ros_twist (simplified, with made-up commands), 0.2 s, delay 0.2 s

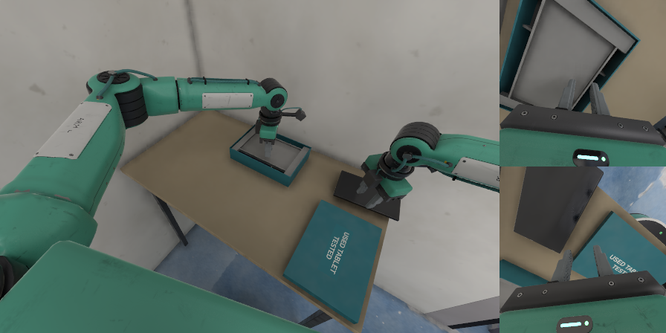R 543 -191 902, 3 5 -100, -88 -48 -5, 37. L 663 119 886, -3 -3 -100, -100 -9 3, 26. Base. Head 17 48. Camera 131 23 1399, 64 20 -74, 30 -96 0

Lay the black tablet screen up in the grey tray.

right_twist: {linear: {x: 0.090, y: -0.165, z: -0.018}, angular: {x: 0.09, y: -0.12, z: 1.17}}
right_gripper: {position: 0.046}
left_twist: {linear: {x: -0.016, y: -0.232, z: 0.002}, angular: {x: -0.04, y: 0.11, z: 1.12}}
left_gripper: {position: 0.036}
cmd_vel: {linear: {x: 0.000, y: 0.000}, angular: {z: 0.00}}
head: {pan: 0.00, tilt: 0.00}
